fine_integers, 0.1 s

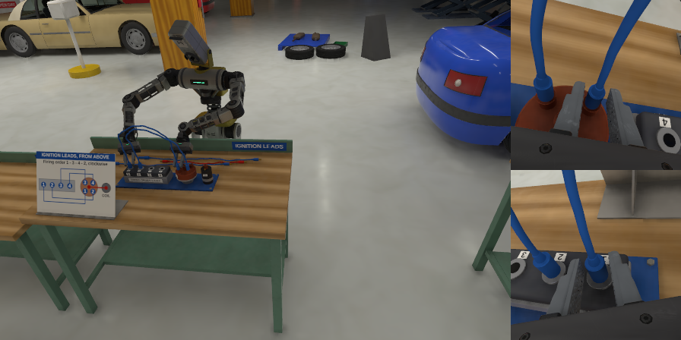R 657 -190 108, 76 40 -50, 47 -89 0, 28. L 630 94 125, 80 12 -58, 15 -99 0, 25. Base. Camera 1846 969 1013, -78 -29 -55, -31 95 -6
65676,-19008,10849,-24601,-6062,-14123,2843,63044,9447,12466,-27305,-2024,-14020,2530,0,0,0

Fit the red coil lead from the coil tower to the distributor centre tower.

64248,-19763,12050,-24604,-6050,-14113,2843,61429,9244,13766,-27307,-2023,-14008,2530,-3,3,1
